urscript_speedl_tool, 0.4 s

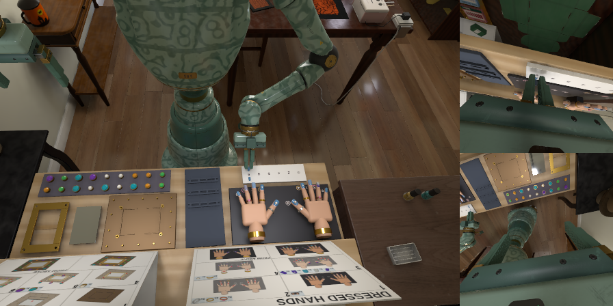R -387 428 389, 1 100 6, -100 1 -6, 110. L 115 868 414, 3 71 -70, 100 0 4, 8. Base. Camera 1682, 5 88 47, 100 -5 0

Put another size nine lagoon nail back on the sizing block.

speedl(in_tool([0.000, 0.000, 0.000, 0.00, 0.00, 0.00]), a=5) # right
rq_move(0) # right
speedl(in_tool([0.006, 0.000, 0.007, 0.00, 0.00, 0.00]), a=5) # left
rq_move(237) # left
set_base([0.000, 0.000, 0.000])
